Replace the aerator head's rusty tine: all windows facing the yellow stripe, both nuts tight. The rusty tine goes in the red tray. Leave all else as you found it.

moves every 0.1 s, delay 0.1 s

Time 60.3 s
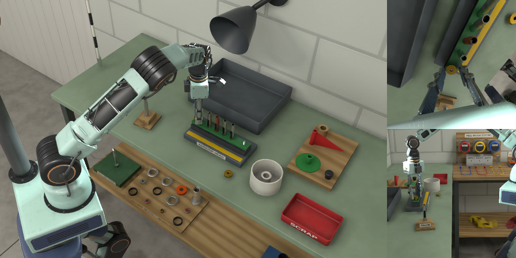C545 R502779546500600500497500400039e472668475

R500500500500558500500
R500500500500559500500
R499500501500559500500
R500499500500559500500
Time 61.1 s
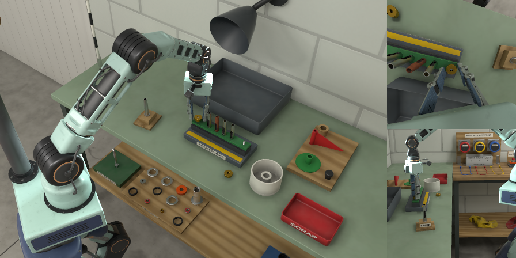C545 R502779546500600500403500524039e460662485

R500500500500559500500
R500500500500558500500
R500500500500558500500
R500500500500558500500e490500509
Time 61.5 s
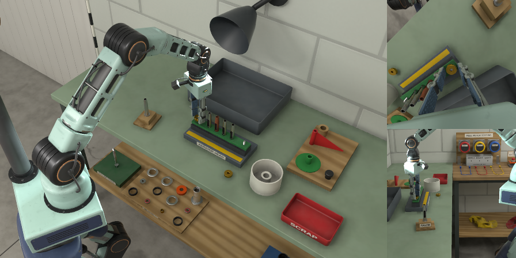C545 R502779546500600500458500591039e454661491

R500500500500558500500
R500500500500559500500
R499500500500559500500
R500501500501559500500
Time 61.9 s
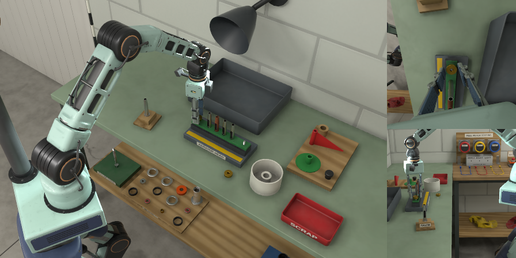C545 R502779546500600500544500590039e449661496

R500500499501558500500
R500500500500558500500
R499500500500558500500
R499501500500559500500
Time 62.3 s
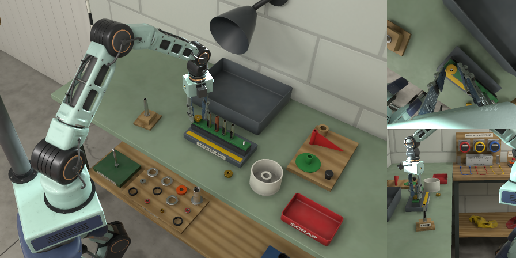C545 R502779546500600500598500522039e444662501

R500500499500558500500
R500500500500559500500
R500500500500555500484
R500500500500534500500
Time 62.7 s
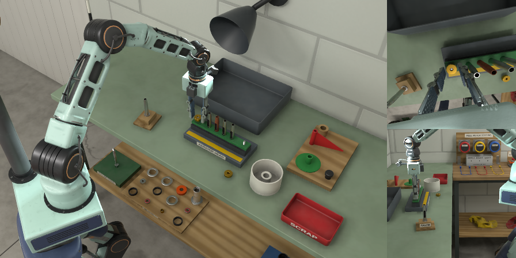C545 R502779546500600500578500438039e438664506

hold
hold
hold
R500500500500500500500
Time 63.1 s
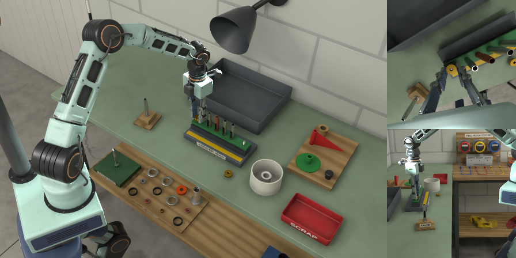C545 R502779546500600500565500424029e436665508

R500500500500496500500
R500500500500475500500
R500500500500453500500
R500500500500444500500
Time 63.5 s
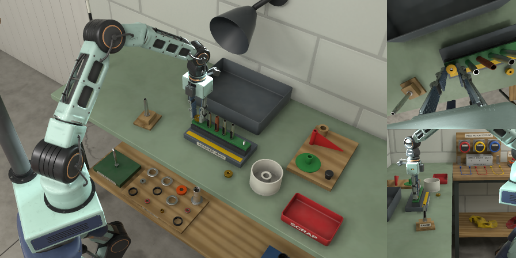C545 R502779546500600500582500443029e437665507

R500500501500441500500
R499500501500441500500
R499500501500442500500
R499500501500441500500
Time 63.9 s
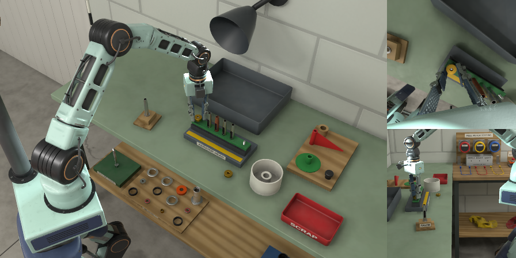C545 R502779546500600500596500528029e442662502

R499500501500442500500
R499500501500441500500
R499500500500441500500
R499500500500441501500
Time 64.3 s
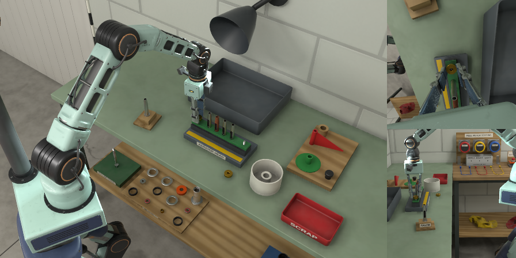C545 R502779546501600500538500592029e448661497

R499500500500442501500
R499500500500442500500
R499500500499441500500
R499500500499441500500
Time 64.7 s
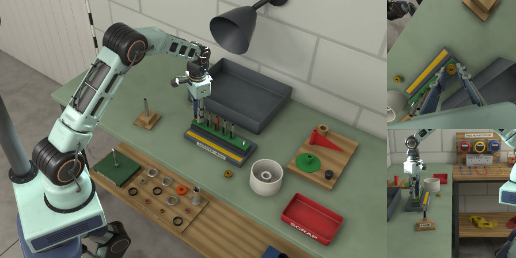C545 R502779546501600500452500588029e453661491

R499500499499442500500
R499500499500441500500
R499500499499442500500
R500500499499442500500
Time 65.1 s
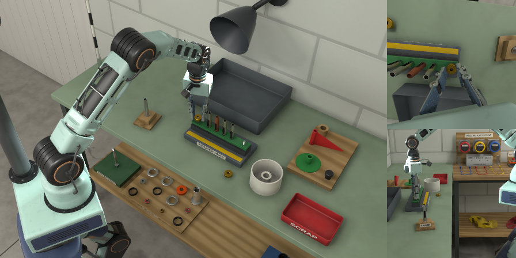C545 R502779546500600501402500518029e459662486

R500500499500441500500
R500500499500440500500
R500500499500442500500
R500500499500442500500
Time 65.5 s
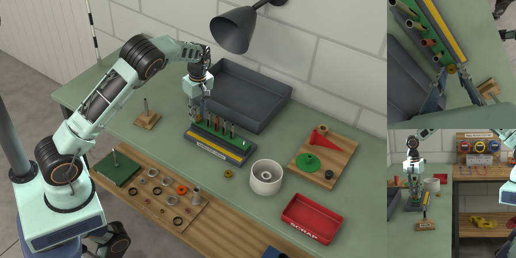C545 R502779546500600500425500434029e465664481

R501500499500442500500
R501500500500442500500
R501500500500441499500
R501500500500442499500e515511487
